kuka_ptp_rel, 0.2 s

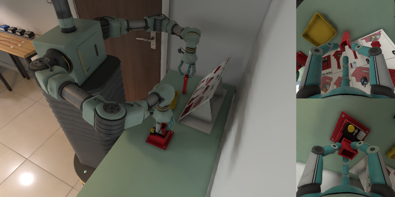R joints 87 24 -104 97 -121 89 146, 495 -90 100, 0 0 -100, 15 99 0, 30, tips 0 -21 146, 20 11 146, -22 12 146. L joints 79 49 -79 88 -132 112 83, 537 320 163, -1 -4 -100, 14 99 -4, 39, tips 0 26 147, 24 -14 147, -24 -14 147. Torso joints 410. Base. Camera 639 -656 860, -26 68 -69, 94 33 -3

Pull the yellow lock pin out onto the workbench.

R: PTP_REL {A1 0.63, A2 4.50, A3 -0.49, A4 -0.49, A5 1.00, A6 -0.59, A7 -4.93}
R: GRIP(15.6)
L: PTP_REL {A1 -0.48, A2 -3.59, A3 0.40, A4 4.42, A5 -1.54, A6 1.42, A7 7.13}
L: GRIP(29.9)
L: SET_index({index_x -2.3, index_y 1.8, index_z 0.0})
L: SET_middle({middle_x 2.6, middle_y 1.6, middle_z 0.0})
